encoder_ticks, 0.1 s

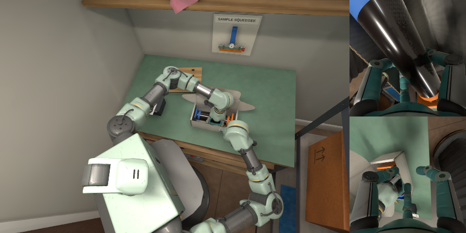R joints 61 11 -63 110 104 -131 -50, 465 36 174, 20 20 -96, -98 2 -20, 44, tips 0 -30 147, 26 15 147, -26 15 147. L joints 72 34 -92 95 111 -102 -44, 475 179 58, -12 3 -99, 73 68 -7, 36, tips 0 43 145, 6 -17 139, -5 -17 140. Torso joints 424. Base. Camera 185 -134 1040, 9 44 -89, 86 -50 -15
2743,2178,1335,3298,3229,555,1477,44,0,-30,147,26,15,147,-26,15,147,2873,2437,1005,3125,3313,887,1548,36,0,43,145,6,-17,139,-5,-17,140,424,0,0,2048

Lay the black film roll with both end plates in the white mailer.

2742,2178,1335,3298,3229,556,1477,44,0,-30,147,26,15,147,-26,15,147,2845,2429,1008,3103,3278,906,1530,21,0,4,130,-10,7,122,12,6,121,424,0,0,2048
